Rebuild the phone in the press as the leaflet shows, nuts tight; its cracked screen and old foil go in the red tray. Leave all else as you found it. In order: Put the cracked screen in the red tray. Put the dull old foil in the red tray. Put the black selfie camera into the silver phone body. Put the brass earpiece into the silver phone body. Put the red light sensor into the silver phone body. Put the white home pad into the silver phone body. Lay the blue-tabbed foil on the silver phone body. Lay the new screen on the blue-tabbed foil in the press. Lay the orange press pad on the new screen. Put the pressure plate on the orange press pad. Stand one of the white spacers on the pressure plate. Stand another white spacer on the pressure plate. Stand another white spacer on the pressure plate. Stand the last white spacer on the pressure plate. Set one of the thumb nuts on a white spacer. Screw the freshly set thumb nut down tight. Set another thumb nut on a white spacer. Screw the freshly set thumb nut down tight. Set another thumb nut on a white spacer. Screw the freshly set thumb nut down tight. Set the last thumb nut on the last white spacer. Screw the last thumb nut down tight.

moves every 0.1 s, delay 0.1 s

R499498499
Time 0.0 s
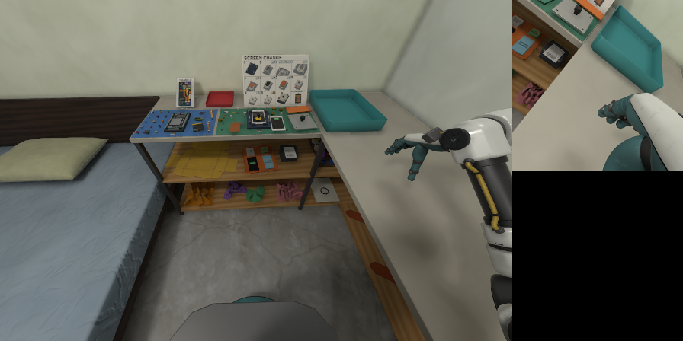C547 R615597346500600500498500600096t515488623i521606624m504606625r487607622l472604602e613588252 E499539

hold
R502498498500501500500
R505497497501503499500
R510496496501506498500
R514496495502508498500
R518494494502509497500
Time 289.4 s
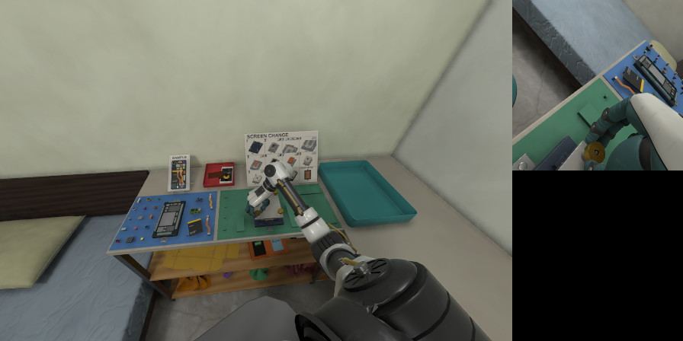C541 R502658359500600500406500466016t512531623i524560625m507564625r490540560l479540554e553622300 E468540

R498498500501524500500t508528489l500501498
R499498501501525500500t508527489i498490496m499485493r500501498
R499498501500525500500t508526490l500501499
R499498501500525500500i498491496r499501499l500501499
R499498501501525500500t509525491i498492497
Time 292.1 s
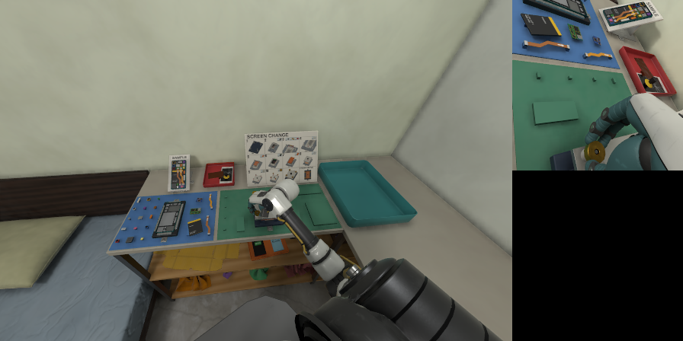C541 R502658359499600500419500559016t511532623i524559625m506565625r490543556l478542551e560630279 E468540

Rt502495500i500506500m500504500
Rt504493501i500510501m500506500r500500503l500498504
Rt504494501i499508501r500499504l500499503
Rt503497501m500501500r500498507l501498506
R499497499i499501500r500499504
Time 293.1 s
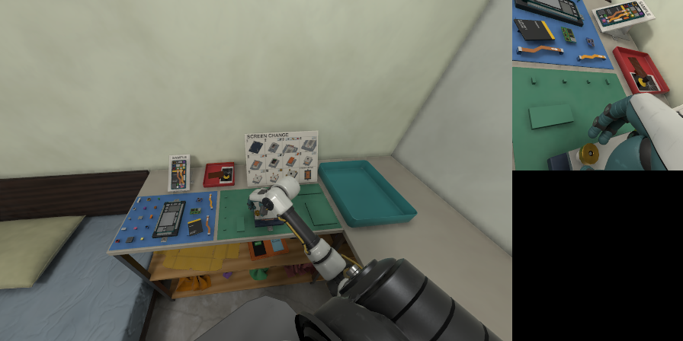C541 R503653358499600500424500565032t514523624i523570625m506571625r490541564l478539558e561630279 E468540

R508472483500537500500r500499501l501500501
R509474483500537499500
R509476485500534499500r500500501
R506481488499527499500
R504487492499518499500
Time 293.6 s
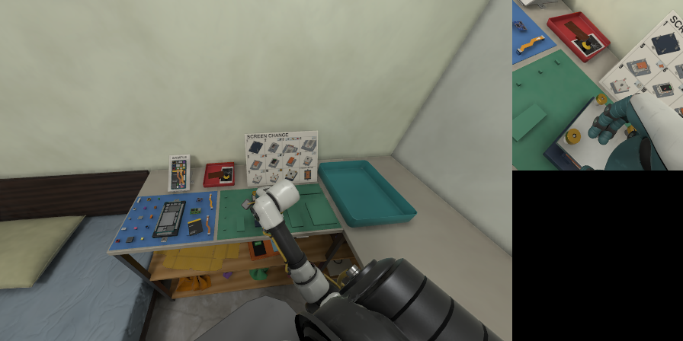C541 R508639350500600501475499597032t514523624i523570625m506571625r490540566l479539560e543637269 E468540

R502493496500509499500
R500497498500503499500
hold
R499499499
hold
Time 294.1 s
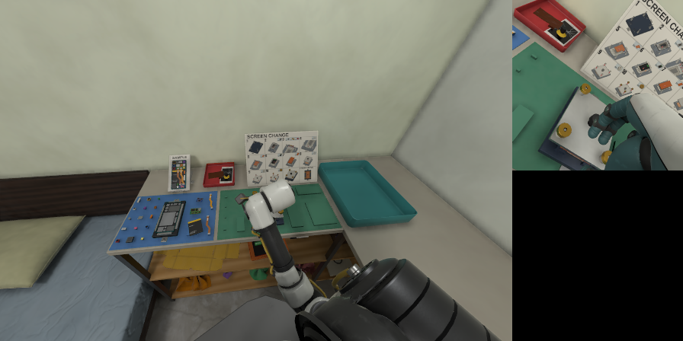C541 R509636348500600500492500600032t514523624i523570625m506571625r490541566l479539560e534638267 E468540

hold
hold
hold
hold
hold
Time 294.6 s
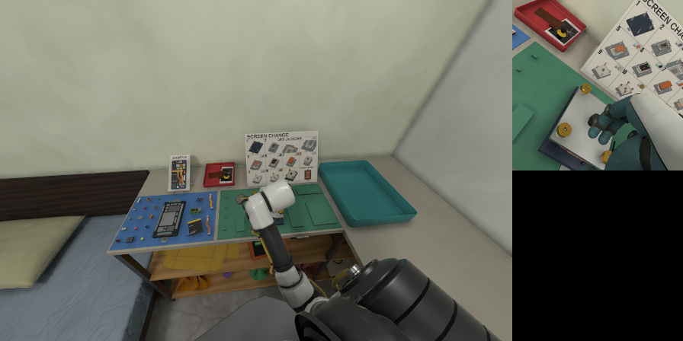C541 R509636348500600500492500600032t514523624i523570625m506571625r490541566l479539560e534638268 E468540

hold
hold
hold
hold
hold
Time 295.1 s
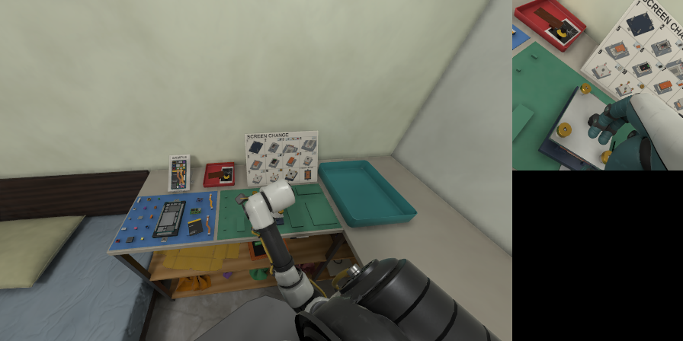C541 R509636348500600500492500600032t514523624i523570625m506571625r490541566l479539560e534638268 E468540

done
